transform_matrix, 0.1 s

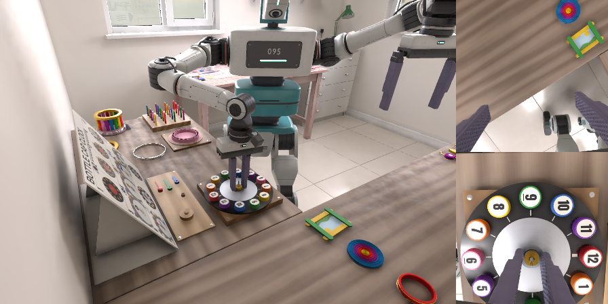R 503 -139 43, 0 0 -100, 34 -94 0, 27. L 520 301 316, 0 0 -100, 9 -100 0, 128. Base. Camera 1171 -182 537, -87 1 -49, 1 100 1
right matrix: 0.940 0.340 -0.001 0.503 0.340 -0.940 -0.003 -0.139 -0.002 0.003 -1.000 0.043; gripper: 0.027
left matrix: 0.996 0.088 -0.001 0.520 0.088 -0.996 0.001 0.301 -0.001 -0.001 -1.000 0.316; gripper: 0.128
base: 0.000 0.000 0.000

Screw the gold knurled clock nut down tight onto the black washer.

right matrix: 0.657 0.754 0.001 0.503 0.754 -0.657 -0.003 -0.139 -0.002 0.003 -1.000 0.043
